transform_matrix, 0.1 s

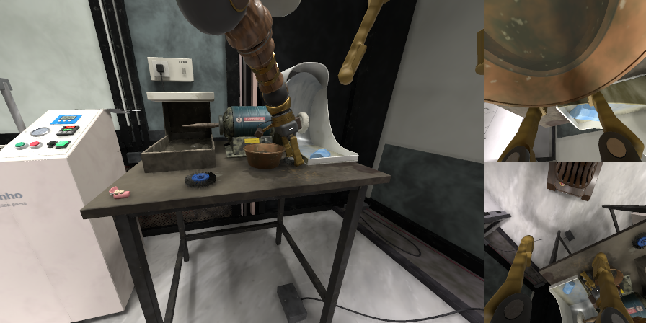R 431 9 219, 0 0 -100, 0 100 0, 100. L 682 192 21, 22 -27 -94, 77 63 0, 58. Camera 164 51 180, 79 52 -32, 55 -83 -1
right matrix: -1.000 0.000 -0.002 0.431 0.000 1.000 -0.002 0.009 0.002 -0.002 -1.000 0.219; gripper: 0.100
left matrix: -0.594 0.773 0.223 0.682 0.723 0.634 -0.274 0.192 -0.353 -0.001 -0.936 0.021; gripper: 0.058

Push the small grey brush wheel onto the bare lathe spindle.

right matrix: -1.000 0.000 0.000 0.431 0.000 1.000 -0.002 0.009 0.000 -0.002 -1.000 0.219
left matrix: -0.593 0.773 0.224 0.683 0.723 0.634 -0.274 0.191 -0.354 -0.001 -0.935 0.058; gripper: 0.045
